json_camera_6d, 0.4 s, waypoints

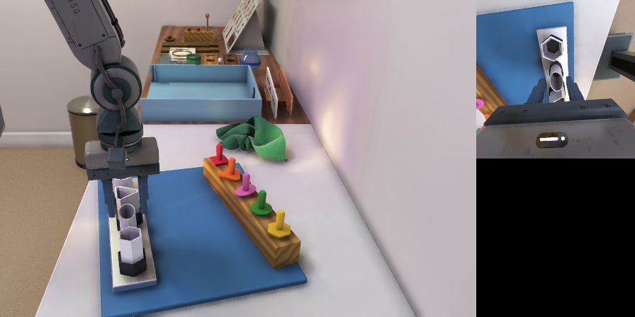R -189 83 760, -4 87 48, -97 9 -25, 42. Base. Camera 552, 3 -88 -48
{"arm": {"position": [-0.189, 0.083, 0.760], "rotation": [0.256, 0.479, -0.840, -0.966, 0.087, -0.245], "gripper": 0.042}, "base": [0.000, 0.000, 0.000]}

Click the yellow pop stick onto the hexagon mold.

{"arm": {"position": [-0.125, 0.041, 0.736], "rotation": [0.032, 0.487, -0.873, -0.998, -0.026, -0.051], "gripper": 0.032}, "base": [0.000, 0.000, 0.000]}
